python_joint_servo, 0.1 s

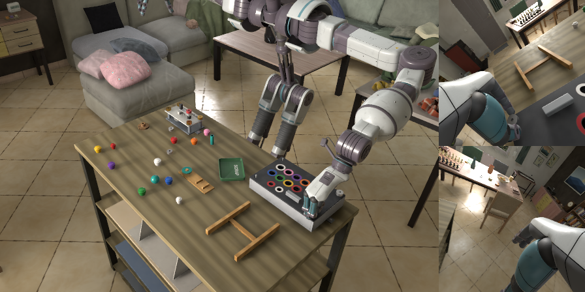R joints 115 98 -60 138 -97 99 -119, 419 -459 1313, -1 0 -100, 90 -44 -1, 119, tips 21 -14 152, 30 130 154, 6 130 155. L joints 103 91 -101 88 91 -37 -1, 612 728 975, 0 0 -100, -100 -4 0, 10, tips 22 -36 153, 23 -79 155, 9 -55 93. Torso joints 514. Base. Camera 1390 1165 1862, -52 -61 -60, -76 65 0
right.servo_j([2.000, 1.707, -1.049, 2.404, -1.692, 1.731, -2.071])
right.gripper.move(0.119)
right.move_thumb(0.021, -0.014, 0.152)
right.move_index(0.030, 0.130, 0.154)
right.move_middle(0.006, 0.130, 0.155)
left.servo_j([1.801, 1.586, -1.760, 1.544, 1.584, -0.650, -0.009])
left.gripper.move(0.010)
left.move_thumb(0.022, -0.036, 0.153)
left.move_index(0.023, -0.079, 0.155)
left.move_middle(0.009, -0.055, 0.093)
torso.move(0.514)
base.move(0.000, 0.000, 0.000)

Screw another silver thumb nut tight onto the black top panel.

left.servo_j([1.800, 1.586, -1.760, 1.545, 1.582, -0.649, -0.006])
left.gripper.move(0.000)
left.move_thumb(0.023, -0.046, 0.151)
left.move_index(0.025, -0.068, 0.152)
left.move_middle(0.009, -0.055, 0.091)
